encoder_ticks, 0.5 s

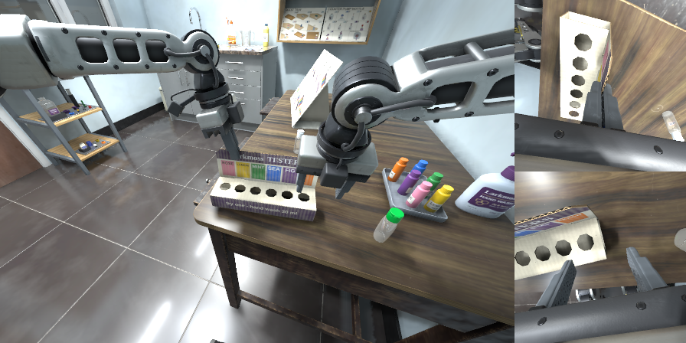R joints 121 26 -111 114 -82 72 -94, 414 -62 110, 26 0 -96, -4 -100 -1, 68. L joints 116 38 -111 90 -60 75 -44, 480 133 131, 0 -25 -97, 100 -1 0, 1. Torso joints 239. Base. Camera 125 16 374, 77 14 -63, 18 -98 0
3430,2339,789,3341,1120,2867,984,68,3368,2475,791,3077,1370,2905,1551,1,239,0,0,2048

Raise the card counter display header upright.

3446,2511,774,3241,1204,2967,756,68,3349,2277,828,2839,1427,2967,1528,0,241,0,0,2048
